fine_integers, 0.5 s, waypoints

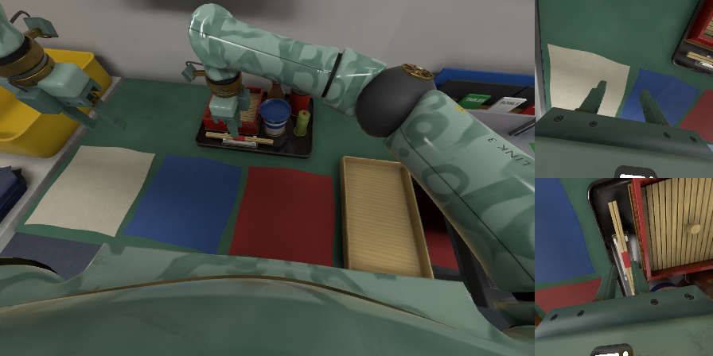R 495 122 69, 0 0 -100, 100 -6 0, 25. L 412 381 149, 8 -1 -100, 1 -100 1, 60. Base. Head 6 64. Camera 176 6 440, 43 4 -90, 10 -100 0
49512,12232,6854,22833,21570,-22,2521,41189,38061,14898,31286,120,1227,6013,0,0,0,979,11198

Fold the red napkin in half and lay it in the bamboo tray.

44145,11719,10261,25448,18457,-50,2904,41177,38072,14895,31289,122,1228,6013,5,-10,-2,985,11180
